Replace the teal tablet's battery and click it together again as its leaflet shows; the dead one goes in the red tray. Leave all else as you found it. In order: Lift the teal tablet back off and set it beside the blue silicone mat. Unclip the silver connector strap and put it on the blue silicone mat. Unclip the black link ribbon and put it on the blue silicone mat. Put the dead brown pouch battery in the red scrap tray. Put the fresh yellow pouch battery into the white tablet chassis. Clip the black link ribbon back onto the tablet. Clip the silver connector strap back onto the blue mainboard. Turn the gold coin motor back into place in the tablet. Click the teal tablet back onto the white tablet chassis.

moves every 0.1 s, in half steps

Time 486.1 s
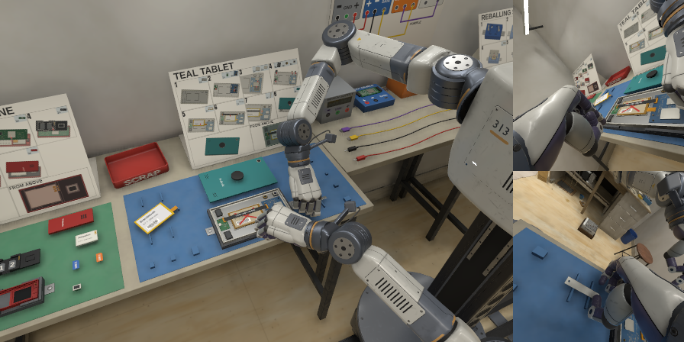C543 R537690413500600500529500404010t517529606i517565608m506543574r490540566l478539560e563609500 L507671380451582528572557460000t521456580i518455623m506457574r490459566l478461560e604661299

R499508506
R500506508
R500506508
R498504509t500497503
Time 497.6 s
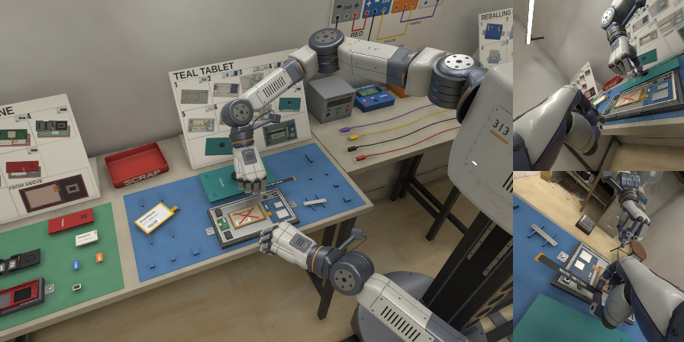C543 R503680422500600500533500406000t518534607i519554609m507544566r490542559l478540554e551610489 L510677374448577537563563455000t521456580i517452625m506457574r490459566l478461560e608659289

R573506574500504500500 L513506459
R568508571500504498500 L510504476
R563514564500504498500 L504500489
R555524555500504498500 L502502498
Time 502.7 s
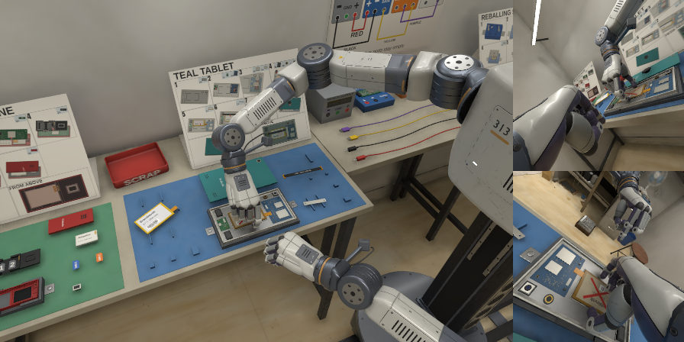C543 R496687404499600500538500407038t515510614i515583614m506544575r490540566l478540559e542615476 L512677369447576537562565456000t521456580i517452625m506457574r490459566l478461560e612659285

hold
hold
Rt500504495i500494493
Rt501505493
Rt501505494i501495494
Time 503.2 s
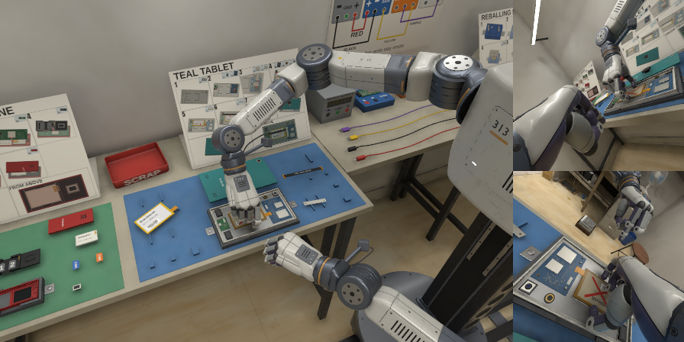C543 R496688404499600500538500408033t516514609i516580608m506544575r490540566l478540559e542615476 L511678369447576537562565456000t521456580i517452625m506457574r490459566l478461560e612659285

R502504500500500498500t500500501i500500501
Rt499502503i500496502m500500498r500500499l501500499
Rt499503503i500495502m501500497r500500497l501500497
Rt500505499i501495498
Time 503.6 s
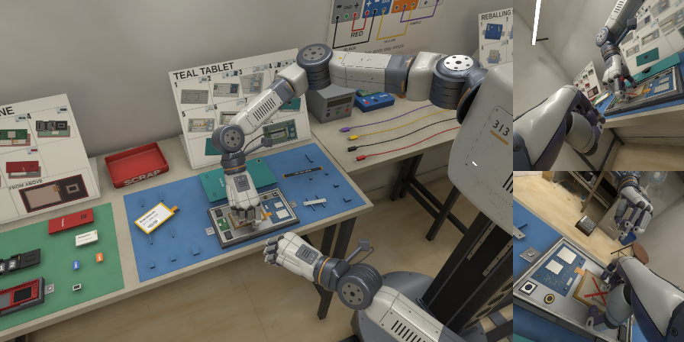C543 R497687404500600500538500407033t515513610i515579610m506544572r490540564l479540557e542615476 L512677369447576537562565456000t521456580i517452625m506457574r490459566l478461560e612659285

Rm500500497r500500497
Rm500500497r500500497l500500498
Rm500500497l500500498
Rm500500497r500501497
R500502500m500500497l500501498
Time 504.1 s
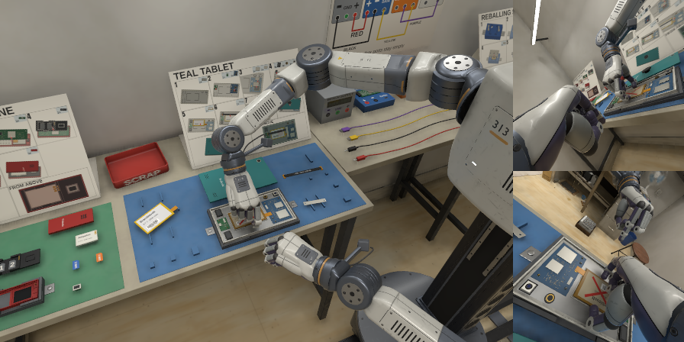C543 R496688404500600500538500408033t515514609i516579609m506544568r490540560l479540555e542615476 L512677369447576537562565456000t521456580i517452625m506457574r490459566l478461560e612659285

R500498500
R500492500
R500486500m500500499r499501499
R500484500
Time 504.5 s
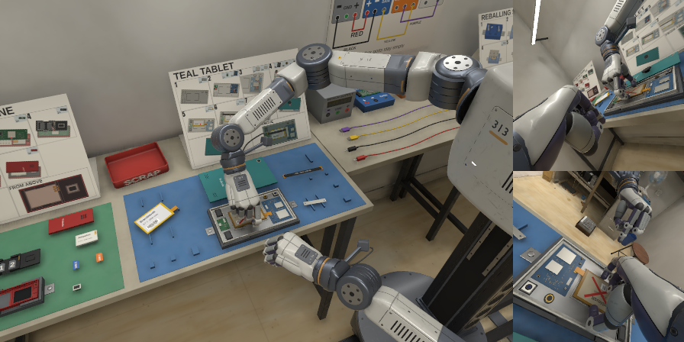C543 R496686404500600500538500408033t515514609i516579609m506544566r490541559l479541553e542615476 L511678369447576537562565456000t521456580i517452625m506457574r490459566l478461560e612659285

R500482500t500505500i500494499m500501498r500501498l500501498
R500476500
R500472500
R500470500t501506499m500500498r500501499e501480506
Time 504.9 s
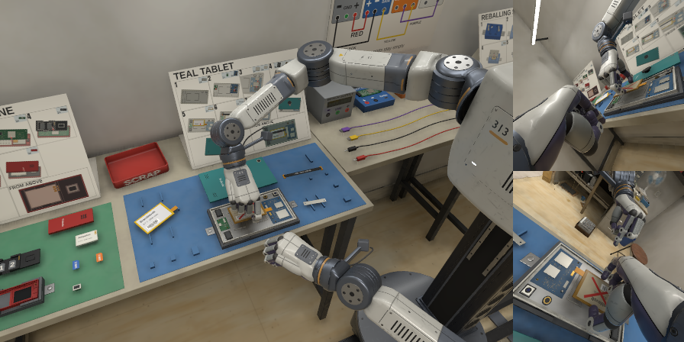C543 R496682404500600500538500408034t515513610i516579609m506545564r490542557l478542551e542613477 L511677369447576537562565456000t521456580i517452625m506457574r490459566l478461560e612659285

R500472500
R500478500
R500488500
hold
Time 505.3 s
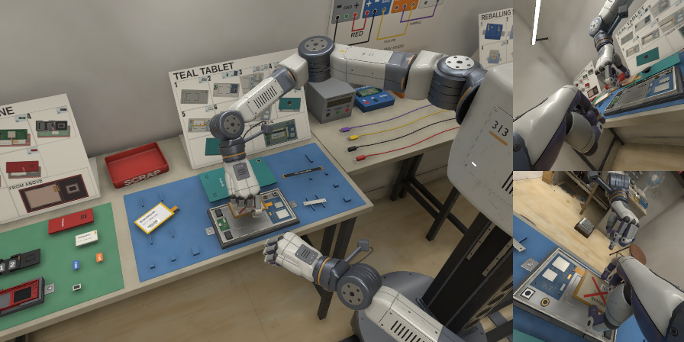C543 R497677404500600500538500408034t516513610i516579609m506545563r490543557l478542551e542611478 L511677369447576537562565456000t521456580i517452625m506457574r490459566l478461560e612659284

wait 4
R502498500
hold
hold
hold
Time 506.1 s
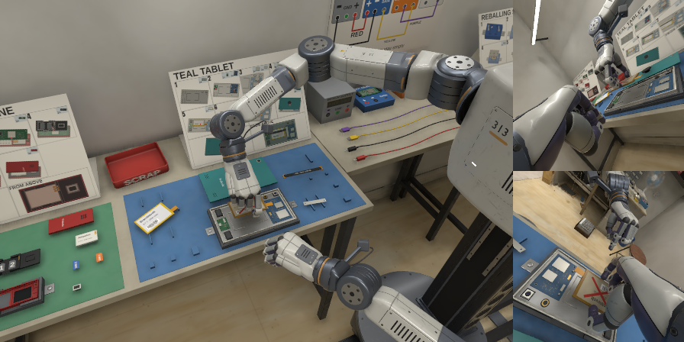C543 R497677404500600500538500408034t516513610i516579609m506545563r490543557l478542551e542610478 L511677369447576537562565456000t521456580i517452625m506457574r490459566l478461560e612659284

B504500500
B514500500
B529500500
B543500501
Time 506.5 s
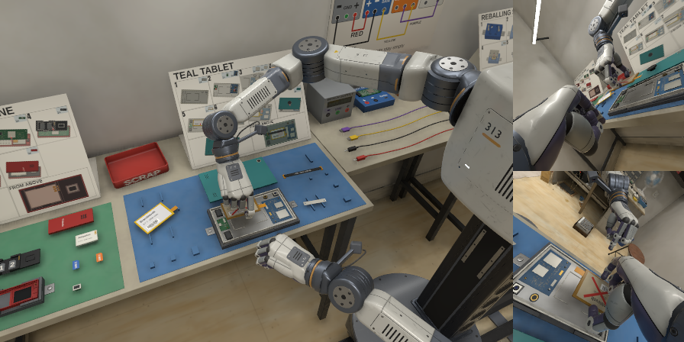C543 R490676401499600500538500408034t516513610i516579609m506545563r490543557l478542551e537610476 L505677366447576537562565456000t521456580i517452625m506457574r490459566l478461560e607659282

B553500501
B558500501
B558500500
B553500500
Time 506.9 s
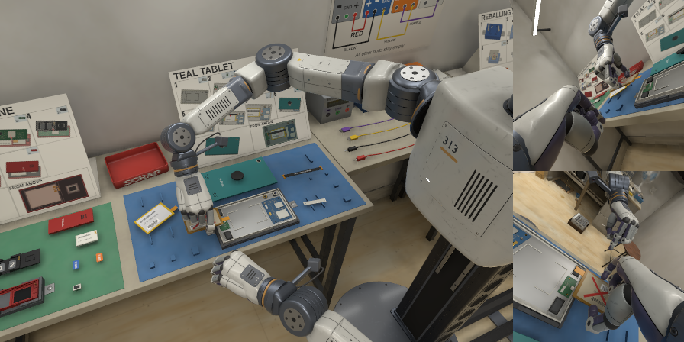C543 R466677391500600500538500408034t516513610i516579609m506545563r490543557l478542551e514610466 L481678356447576537562565456000t521456580i517452625m506457574r490459566l478461560e585659273

B544500500
B532500501
B517500500
Rt499506498i501495499r499500499
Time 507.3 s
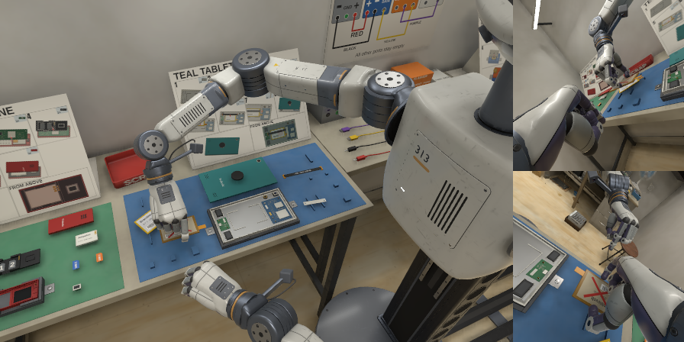C543 R454677386500600500538500408034t516513610i516579609m506545563r490543557l478542551e501610460 L469678351447577537563564456000t521456580i517452625m506457574r490459566l478461560e571659267

hold
hold
hold
hold
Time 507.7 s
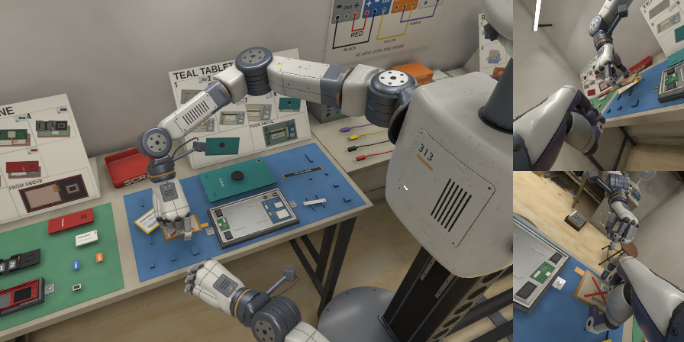C543 R456677386500600500538500408033t515514609i516579609m506545563r489543556l478542551e501610461 L470678351447576537562565456000t521456580i517452625m506457574r490459566l478461560e572659267

hold
hold
hold
R495500505500506500500
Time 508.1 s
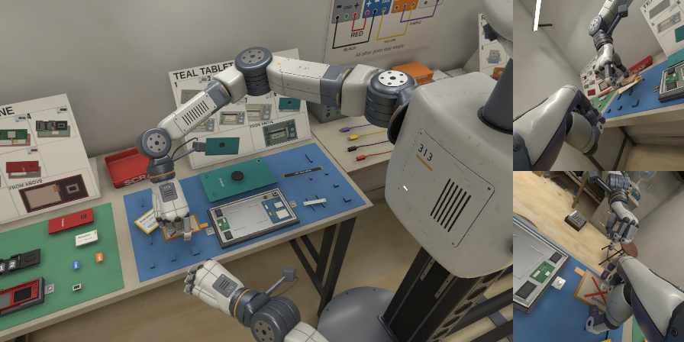C543 R456677386500600500538500407033t515514609i516579609m506545563r489543556l478542551e501610460 L470677351447576537562565456000t521456580i517452625m506457574r490459566l478461560e571659267

R490500512500516500500
R484500523500528500500
R478498533500540500500
R472498538500548500500
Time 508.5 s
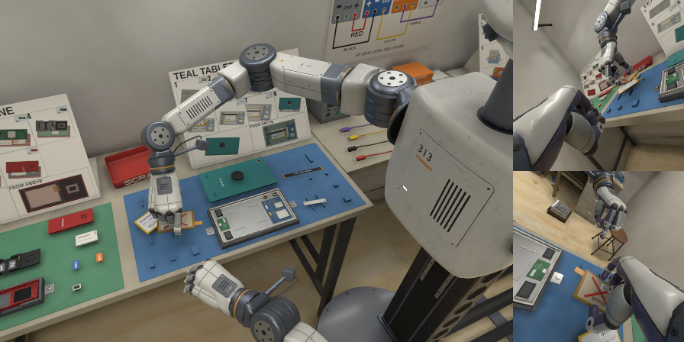C543 R451677392500600500515500401033t515514609i516579609m506545563r489543556l478542551e504610465 L470677351447576537562565456000t521456580i517452625m506457574r490459566l478461560e571659267

R469498540500552500500
R467500543500554500500
R466500545500556502500e526484532
R468498545500556502500
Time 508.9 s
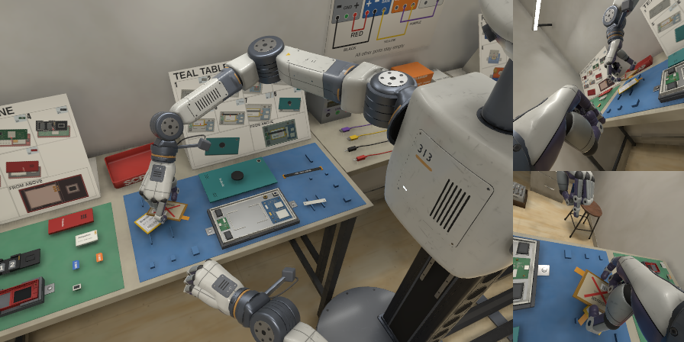C543 R444677401500600500473500404033t515514609i516579609m506545563r489543556l478542551e509608472 L470678351447576537562565456000t521456580i517452625m506457574r490459566l478461560e571659267

R467496543500554502500
R467498543500554500500
R467500543500556500500
R467500543500554500500
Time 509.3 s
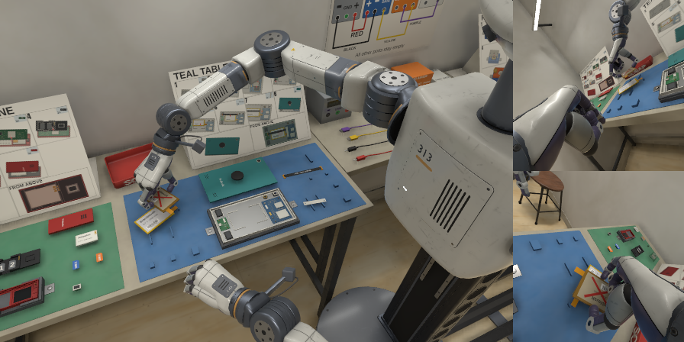C543 R437677410500600500437500422033t515514609i516579609m506545563r489543556l478542551e513606476 L470677351447576537562565456000t521456580i517452625m506457574r490459566l478461560e571659267

R467498543500554502500
R467498543500556502500
R469498542500556500500e500490502
R468498545500556500500e498490498
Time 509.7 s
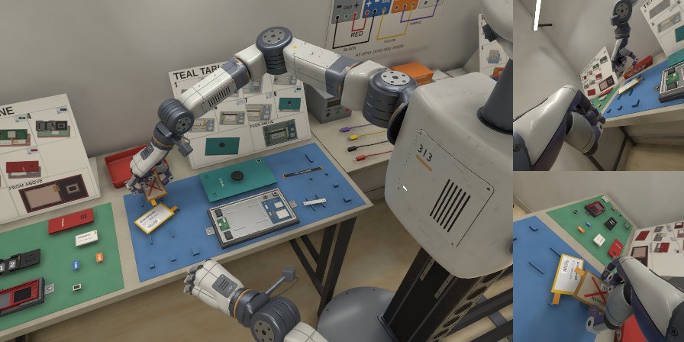C543 R430676419500600500414500449033t515514609i516579609m506545563r489543556l478542551e515605478 L470677351447576537562565456000t521456580i517452625m506457574r490459566l478461560e571659267

R468498545500556500500t501506500e495494495
R470500544500554500500
R470500544500554500500
R471500544502554500500
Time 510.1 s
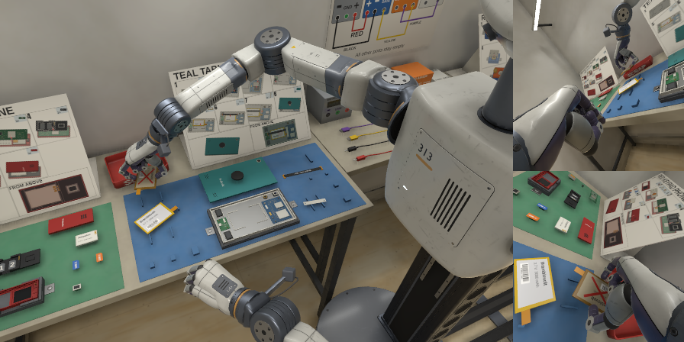C543 R423676430500600500400500493033t516514610i516579609m506545563r489543556l478542551e514604477 L470678351447576537562565456000t521456580i517452625m506457574r490459566l478461560e571659267

R471498544502556502500
R472498546500556502500
R472500546500554500500
R472502546500556500500e475498472
